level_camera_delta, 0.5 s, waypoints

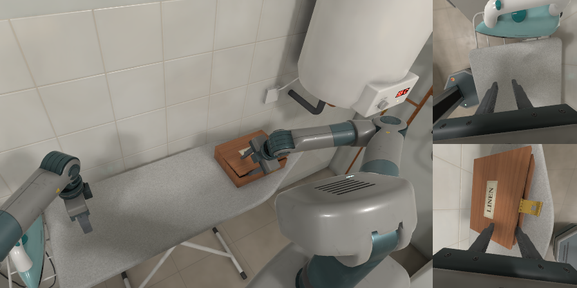R 194 859 772, -24 88 40, 46 47 -76, 60. L -335 836 479, 0 100 0, -51 0 86, 40. Base. Camera 1827, 6 70 71, 100 -8 0

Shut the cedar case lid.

R510502484499500499499 L500500500500500500500 B500500500
